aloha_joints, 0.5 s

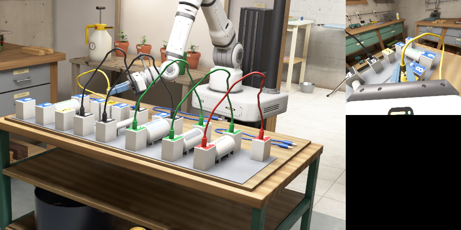R joints -7 36 120 -127 53 -21, 679 -65 988, 76 -55 -34, -58 -81 -1, 13. Torso joints 512. Base. Camera 1876 1263 1424, -73 -63 -28, -66 75 6
[-0.127, 0.621, 2.089, -2.216, 0.926, -0.358, 0.12, 0.512, 0.000, 0.000, 0.000]

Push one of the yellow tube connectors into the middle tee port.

[-0.125, 0.659, 2.087, -2.231, 0.943, -0.338, 0.00, 0.512, 0.000, 0.000, 0.000]
